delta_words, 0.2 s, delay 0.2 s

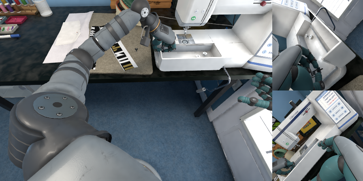R 315 279 200, -66 19 73, 75 3 67, 96, tips 15 -12 123, 21 106 124, 4 106 125, -13 107 122, -28 104 102. L 120 376 477, 2 96 29, -100 0 5, 4, tips 18 -33 106, 19 -60 108, 7 -44 66, -10 -41 59, -21 -40 53. Camera 462, 0 82 57, 100 0 0

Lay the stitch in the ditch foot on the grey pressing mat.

R right 0 tipaway 0 L left 80 down 21 away 35 tipnear 2 ccw 3 close 4t500497499i501504498m500499499r499499499l500500499
